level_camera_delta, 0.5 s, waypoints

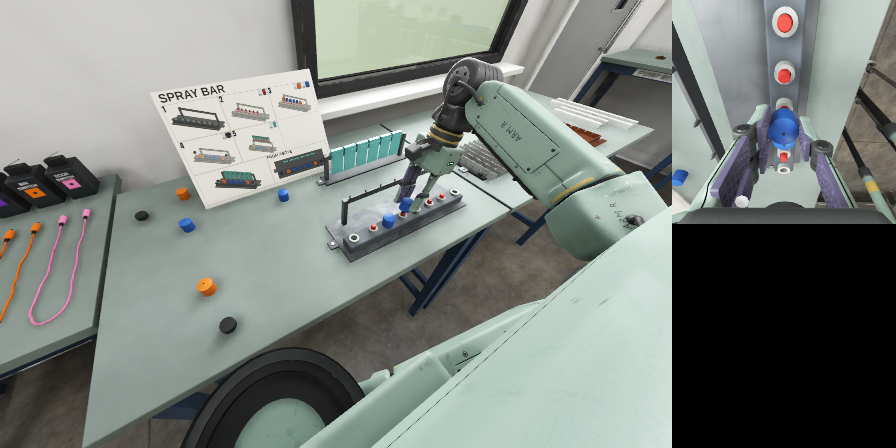R 177 364 405, -23 97 -12, 49 1 -87, 28. Base. Camera 454, 0 74 67, 100 0 0

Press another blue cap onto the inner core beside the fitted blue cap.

R499519499500500500487 B500500500
